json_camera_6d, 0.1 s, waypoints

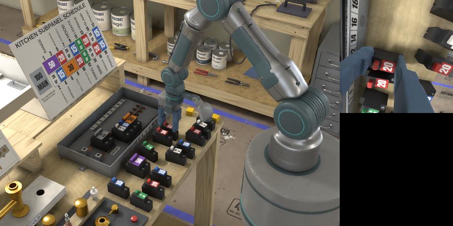R 17 56 1794, 0 78 62, 86 32 -40, 45. Base. Camera 2065, 0 -79 -62
{"arm": {"position": [0.017, 0.056, 1.794], "rotation": [0.516, -0.532, 0.672, 0.857, 0.322, -0.403], "gripper": 0.045}, "base": [0.000, 0.000, 0.000]}

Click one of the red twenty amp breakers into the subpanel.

{"arm": {"position": [0.017, 0.053, 1.792], "rotation": [0.509, -0.536, 0.674, 0.861, 0.319, -0.396], "gripper": 0.042}, "base": [0.000, 0.001, 0.001]}
